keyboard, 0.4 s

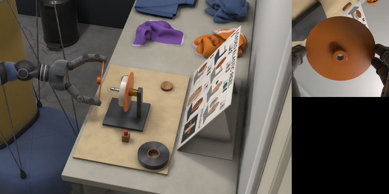R -153 1184 1297, 99 16 -1, 11 -66 75, 135, tips 0 -80 177, 15 77 179, -15 77 178. Base. Camera 2097, 1 70 72, 100 -1 0

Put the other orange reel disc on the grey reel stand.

> d17 r1 s32 i2 e9 l7 x15
